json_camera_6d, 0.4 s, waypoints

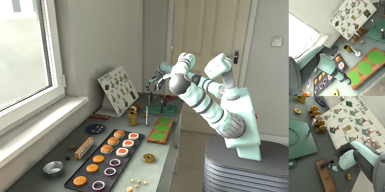R 60 -48 1878, -1 94 35, -97 7 -22, 31, tips 13 18 105, 17 61 105, 3 61 105. L 133 -38 1340, -1 93 36, 95 12 -30, 81, tips 13 10 103, 18 -89 104, 3 -90 105. Base. Camera 1531, 1 -93 -36
{"right": {"position": [0.060, -0.048, 1.878], "rotation": [0.229, 0.341, -0.912, -0.973, 0.069, -0.219], "gripper": 0.031, "thumb": [0.013, 0.018, 0.105], "index": [0.017, 0.061, 0.105], "middle": [0.003, 0.061, 0.105]}, "left": {"position": [0.133, -0.038, 1.340], "rotation": [0.325, -0.335, 0.884, 0.946, 0.123, -0.300], "gripper": 0.081, "thumb": [0.013, 0.010, 0.103], "index": [0.018, -0.089, 0.104], "middle": [0.003, -0.090, 0.105]}, "base": [0.000, 0.000, 0.000]}

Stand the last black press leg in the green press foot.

{"right": {"position": [0.058, -0.052, 1.885], "rotation": [0.248, 0.351, -0.903, -0.969, 0.079, -0.235], "gripper": 0.031, "thumb": [0.013, 0.018, 0.104], "index": [0.017, 0.061, 0.105], "middle": [0.003, 0.061, 0.105]}, "left": {"position": [0.134, -0.038, 1.339], "rotation": [0.325, -0.336, 0.884, 0.946, 0.124, -0.300], "gripper": 0.081, "thumb": [0.013, 0.010, 0.103], "index": [0.018, -0.089, 0.104], "middle": [0.003, -0.090, 0.105]}, "base": [0.000, 0.000, 0.000]}
